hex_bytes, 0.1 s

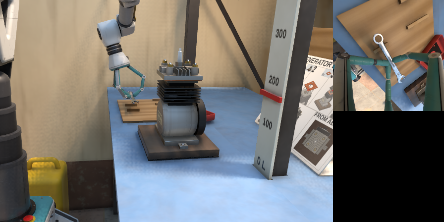R -123 327 1190, 34 94 -8, 66 -30 -69, 5, tips 0 -4 165, 15 9 169, -6 2 167. Camera 1121, 1 29 96, 100 -5 0

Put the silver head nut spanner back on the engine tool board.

7F67F280C800800800FFF800800800800800800800800800
